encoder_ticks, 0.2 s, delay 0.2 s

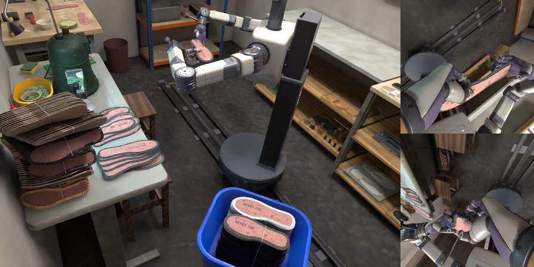R joints 67 42 -60 90 -57 80 -75, 508 -55 914, -42 91 2, 12 8 -99, 47, tips 16 15 124, 21 78 125, 4 77 126, -12 78 122, -28 80 109. L joints 79 55 -83 109 -46 59 -82, 437 49 905, -41 -91 6, -17 14 97, 0, tips 15 -37 124, 21 -51 126, 4 -51 124, -12 -47 122, -27 -49 109. Torso joints 536. Base. Camera -276 1535 1706, 31 -69 -65, -89 -45 6
2813,2527,1361,3075,1395,2957,1194,47,16,15,124,21,78,125,4,77,126,-12,78,122,-28,80,109,2942,2672,1102,3284,1525,2715,1113,0,15,-37,124,21,-51,126,4,-51,124,-12,-47,122,-27,-49,109,536,0,0,2048

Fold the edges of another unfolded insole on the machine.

2816,2548,1377,3002,1414,3022,1128,47,15,15,124,21,77,125,4,77,126,-12,78,122,-28,80,109,2944,2714,1102,3319,1513,2677,1147,0,16,-48,120,20,-42,122,4,-52,124,-12,-45,121,-28,-49,109,536,0,0,2048
